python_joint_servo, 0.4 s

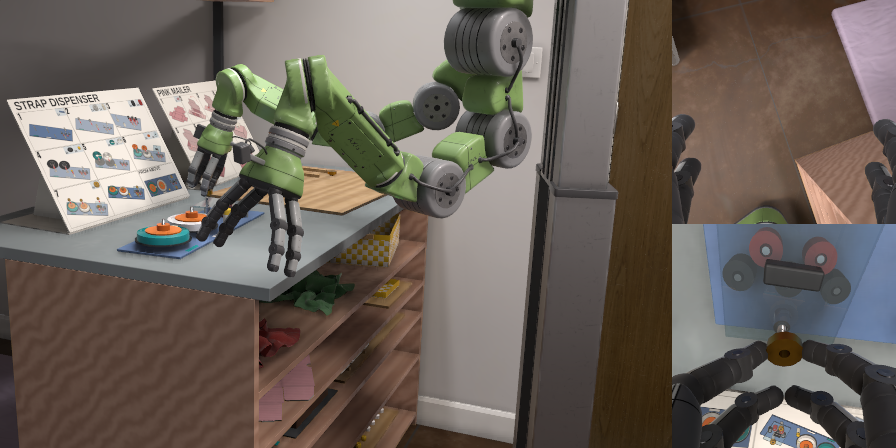R joints -3 28 27 61 139 118 55, 694 -172 72, 34 -1 -94, 3 100 0, 21, tips 18 -18 147, 18 20 147, -18 8 143, -18 -9 143. L joints 45 -10 64 78 130 135 -129, 425 542 132, 30 30 -91, 82 -57 8, 126, tips 18 74 147, 18 -74 147, -18 -74 147, -18 74 147. Torso joints 679. Base. Camera 182 1621 449, 10 -96 -24, -99 -11 3
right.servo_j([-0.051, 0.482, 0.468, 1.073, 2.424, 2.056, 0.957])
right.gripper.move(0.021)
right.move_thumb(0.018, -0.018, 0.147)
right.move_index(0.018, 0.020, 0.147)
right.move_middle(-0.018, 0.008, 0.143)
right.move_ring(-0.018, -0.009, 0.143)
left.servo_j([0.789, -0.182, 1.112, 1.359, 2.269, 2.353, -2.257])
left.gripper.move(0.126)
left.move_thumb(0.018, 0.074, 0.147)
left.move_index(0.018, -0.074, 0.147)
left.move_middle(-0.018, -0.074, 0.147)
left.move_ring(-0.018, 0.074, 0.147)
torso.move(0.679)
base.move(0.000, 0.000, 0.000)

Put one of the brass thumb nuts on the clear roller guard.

right.servo_j([-0.047, 0.483, 0.462, 1.071, 2.431, 2.046, 0.959])
right.gripper.move(0.006)
right.move_thumb(0.019, -0.010, 0.144)
right.move_index(0.018, 0.008, 0.143)
